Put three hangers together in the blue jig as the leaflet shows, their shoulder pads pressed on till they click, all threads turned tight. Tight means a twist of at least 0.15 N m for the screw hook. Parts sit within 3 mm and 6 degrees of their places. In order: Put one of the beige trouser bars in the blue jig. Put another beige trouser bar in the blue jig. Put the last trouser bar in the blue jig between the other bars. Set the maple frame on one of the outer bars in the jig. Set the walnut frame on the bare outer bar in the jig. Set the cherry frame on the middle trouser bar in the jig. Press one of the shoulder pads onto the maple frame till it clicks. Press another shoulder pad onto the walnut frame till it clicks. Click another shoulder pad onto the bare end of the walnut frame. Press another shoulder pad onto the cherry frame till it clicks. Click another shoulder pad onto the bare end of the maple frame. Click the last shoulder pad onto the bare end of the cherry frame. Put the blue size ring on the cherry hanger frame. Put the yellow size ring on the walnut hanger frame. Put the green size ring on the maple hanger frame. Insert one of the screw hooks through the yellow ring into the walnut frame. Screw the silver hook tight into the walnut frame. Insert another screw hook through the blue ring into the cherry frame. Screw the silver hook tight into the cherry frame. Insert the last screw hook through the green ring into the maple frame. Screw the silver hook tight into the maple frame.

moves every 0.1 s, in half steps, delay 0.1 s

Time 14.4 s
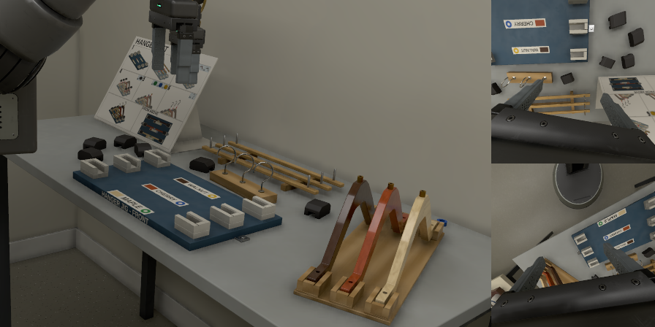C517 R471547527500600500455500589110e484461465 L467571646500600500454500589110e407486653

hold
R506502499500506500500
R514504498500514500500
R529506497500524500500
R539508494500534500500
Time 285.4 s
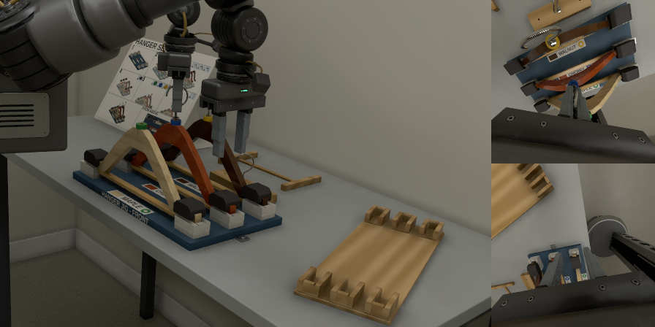C517 R500578518500600500427500432039e514487463 L469578591500600500500500400003e438483639

L498500500502626500500
L498500500502628500500
L498500502502628500500
L500500502500626500500e497490491
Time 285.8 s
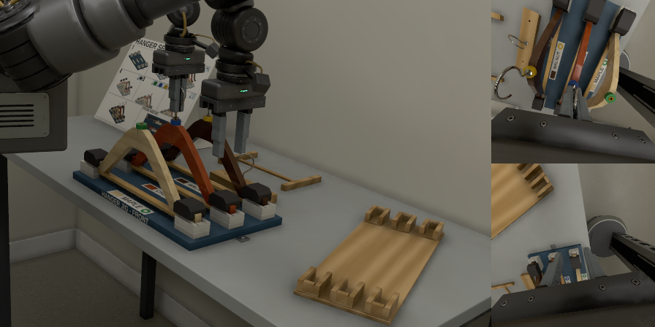C517 R500578518500600500427500432039e514487463 L469578591501600500426500433003e437482638

L500500502502626500500
L500500502502628500500
L500500502502628500500
L500500502502628500500e498488489
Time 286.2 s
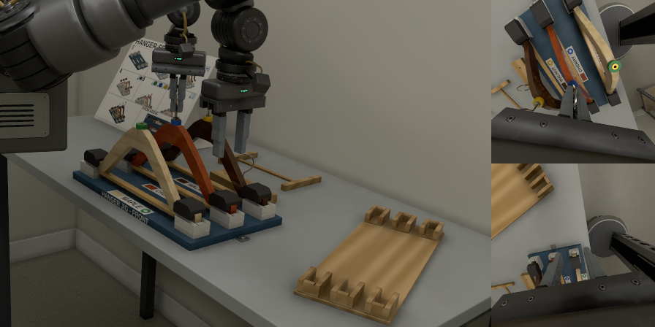C517 R500578518500600500427500432039e514487463 L469578591500600499400500509003e437480637

L500500502502626500500
L500500502502626500500
L500500502500620500500e498488489
L500500500500582500500
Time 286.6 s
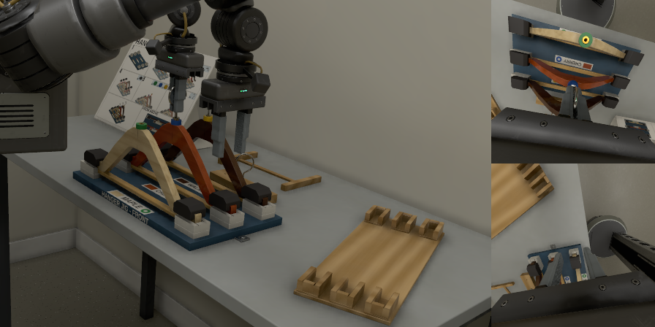C517 R500578518500600500427500432039e514487463 L469578591500600499447500585003e436478635

L500500500
hold
hold
L500500500500500500540
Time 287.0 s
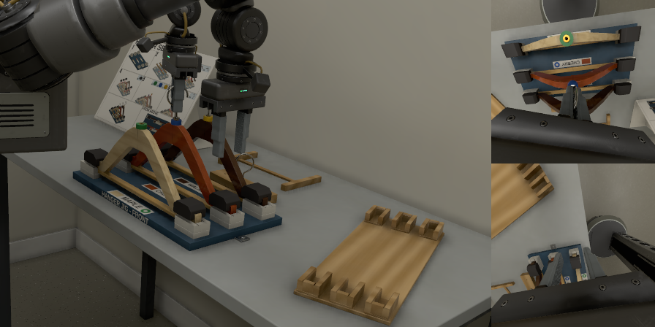C517 R500578518500600500427500432039e514487463 L469578591500600500462500592003e436477635

L500500500500500500540
L500500500500500500540
L500500500500500498538
hold
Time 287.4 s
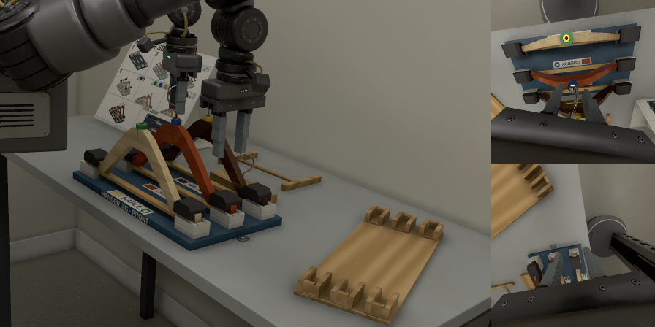C517 R500578518500600500427500432039e514487463 L469578591500600500462500593050e436477635

hold
L500500500500492500500
L500500500500454500500
L500500500500410500500
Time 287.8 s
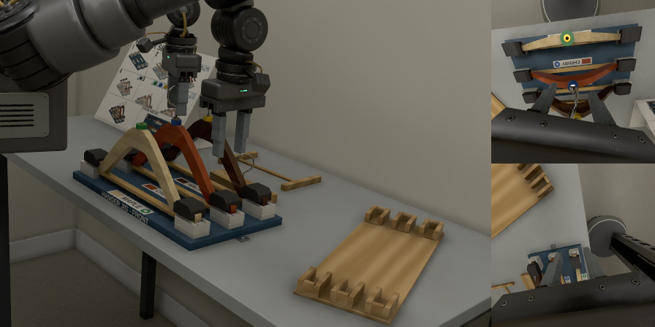C517 R500578518500600500427500432039e514487463 L469578591500600500459500591060e436477635

L500500500500382500500
L500500500500374500500e503508505
L500500500500372500500
L500500500500372500500
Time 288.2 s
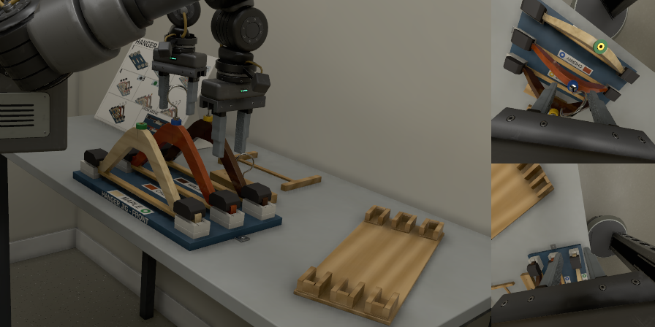C517 R500578519500600500427500432039e514487463 L469578591500600500408500539060e437479636

L500500500500374500500
L500500500500372500500e501506504
L500500502500374500500
L498498500500372498500
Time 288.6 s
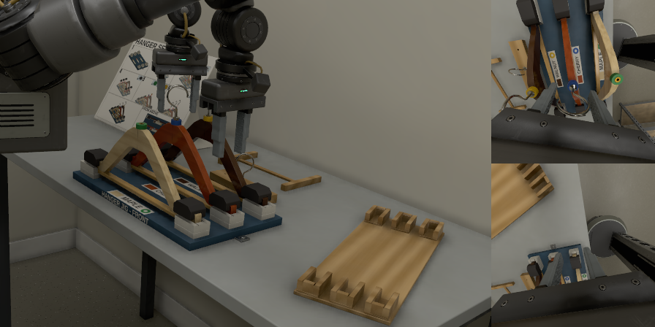C517 R500578519500600500427500432039e514487463 L469578592500600500414500449060e437481637

L498498500500372498500
L500500498500372500500e504508503
L500502500500374500500
L500500500500374500500
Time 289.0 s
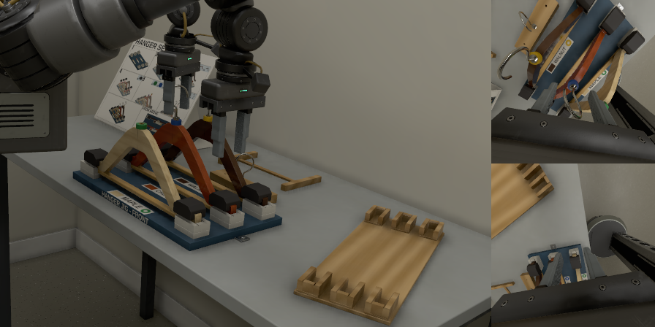C517 R500578518500600500427500432039e514487463 L469578591500600500471500404060e438483638

L498500500500374500500
L500500500500372500500e501506504
L500500500500372500500
L500500500500372500500
